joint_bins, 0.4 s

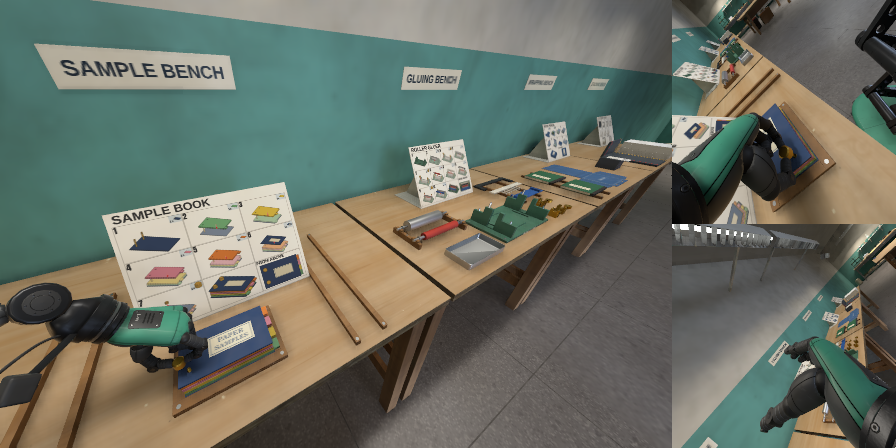R joints 45 78 66 144 81 -104 123, 203 -319 1459, 90 44 8, 41 -89 20, 96, tips 15 -12 123, 21 106 124, 4 106 125, -13 107 122, -28 104 102. L joints 84 86 -94 119 112 -50 -54, 387 249 896, 1 -1 -100, -28 96 -1, 6, tips 17 -31 107, 18 -60 108, 7 -45 64, -10 -43 57, -22 -42 52. Torso joints 262. Base. Camera 140 -9 1337, 85 -9 -53, -10 -100 1

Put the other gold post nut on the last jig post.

128 128 128 128 128 128 128 255 128 128 128 128 128 128 128 128 128 128 128 128 128 128 128 126 127 127 129 120 136 142 10 128 130 129 128 126 129 128 128 129 128 129 129 128 128 128 128 128 128 128
